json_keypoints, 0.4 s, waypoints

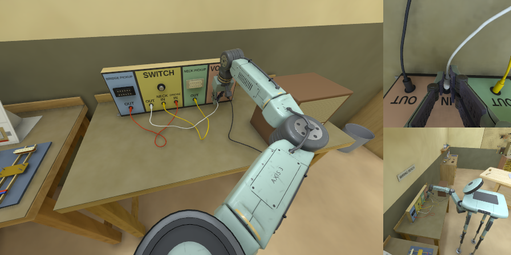R 875 -158 58, 31 7 -95, -23 97 0, 10. Base. Head -2 45. Camera 237 -3 480, 71 -2 -70, -3 -100 0
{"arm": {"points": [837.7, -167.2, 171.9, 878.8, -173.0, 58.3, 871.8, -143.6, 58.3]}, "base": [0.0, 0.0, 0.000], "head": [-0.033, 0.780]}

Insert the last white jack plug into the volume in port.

{"arm": {"points": [851.1, -163.5, 173.1, 891.3, -164.3, 59.7, 886.6, -144.9, 59.6]}, "base": [-0.2, 0.0, 0.000], "head": [-0.032, 0.779]}
